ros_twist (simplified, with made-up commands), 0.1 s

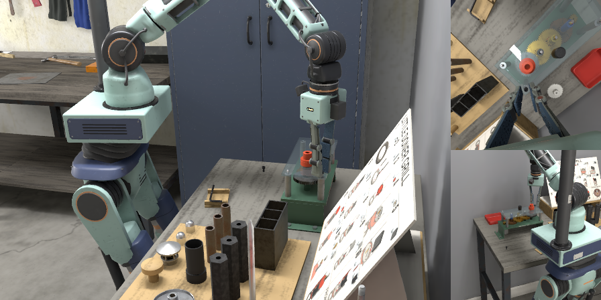R 535 -161 159, 0 0 -100, 62 79 0, 20. Base. Camera 490 -1288 672, -15 91 -38, 99 14 -5

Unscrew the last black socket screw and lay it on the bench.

twist: {linear: {x: 0.000, y: 0.000, z: 0.000}, angular: {x: 0.01, y: -0.01, z: 0.03}}
gripper: {position: 0.000}
cmd_vel: {linear: {x: 0.000, y: 0.000}, angular: {z: 0.00}}
